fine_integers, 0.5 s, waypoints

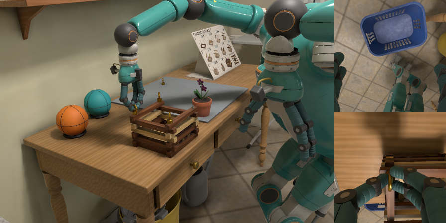R 618 6 150, 0 -2 -100, -59 -80 1, 0, tips 0 -10 145, 12 8 145, -12 8 145. L 310 424 219, 0 0 -100, 56 -83 1, 126, tips 0 75 145, 12 -74 147, -12 -74 147. Base. Camera 551 946 514, -5 -92 -39, -100 7 -5
61753,566,14991,29666,-9774,172,11,0,-952,14488,1151,765,14505,-1152,774,14522,30994,42380,21889,29986,9190,10,12610,0,7514,14545,1151,-7404,14655,-1152,-7404,14655,0,0,0

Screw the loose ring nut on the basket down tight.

61869,1146,17284,30918,4624,56,1690,0,-1819,14496,1151,1618,14610,-1151,1675,14629,30987,42322,21891,29990,9187,6,12610,0,7514,14544,1152,-7404,14655,-1151,-7404,14655,14,-7,1
